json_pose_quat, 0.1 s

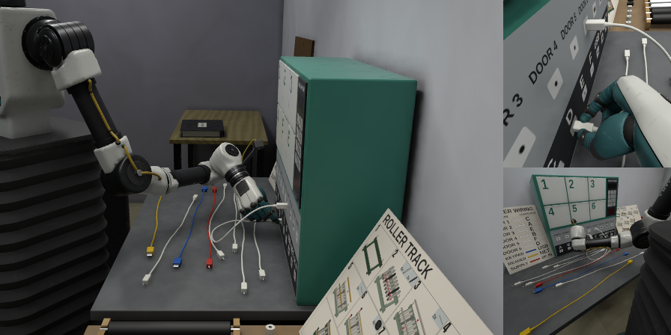R 376 -534 873, 42 -53 -74, -81 -58 -4, 0, tips 12 38 123, 17 60 125, 7 45 63, -10 43 56, -22 42 51. Base. Camera -676 -1223 1386, 77 57 -28, 60 -80 2
{"arm": {"position": [0.376, -0.534, 0.873], "rotation": [0.148, 0.825, -0.433, 0.330], "gripper": 0.000, "thumb": [0.012, 0.038, 0.123], "index": [0.017, 0.060, 0.125], "middle": [0.007, 0.045, 0.063], "ring": [-0.010, 0.043, 0.056], "little": [-0.022, 0.042, 0.051]}, "base": [0.000, 0.000, 0.000]}

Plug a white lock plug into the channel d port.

{"arm": {"position": [0.374, -0.533, 0.871], "rotation": [0.156, 0.838, -0.405, 0.329], "thumb": [0.016, 0.054, 0.117], "index": [0.019, 0.042, 0.118], "ring": [-0.010, 0.044, 0.056], "little": [-0.021, 0.042, 0.052]}}
